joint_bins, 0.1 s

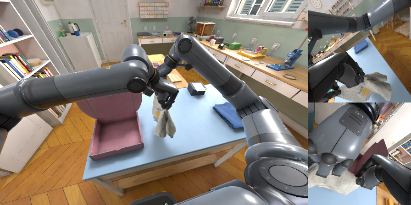R joints 51 58 -21 112 102 -90 -25, 519 -138 272, 0 -2 -100, 10 99 -2, 0, tips 13 39 123, 24 51 125, 6 45 63, -14 43 56. L joints 87 41 -62 119 90 -61 17, 413 -147 275, -1 -1 -100, -14 99 -1, 0, tips 15 -37 124, 24 -50 125, 6 -50 123, -13 -48 121. Torso joints 578. Base. Head -14 43. Camera 131 -21 578, 71 -18 -68, -25 -97 0

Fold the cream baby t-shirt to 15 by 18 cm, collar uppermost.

134 121 122 128 123 131 135 0 128 128 128 128 128 128 128 128 128 128 128 128 122 140 133 136 133 127 121 0 128 128 128 128 128 128 128 128 128 128 128 128 128 128 128 128 128 128
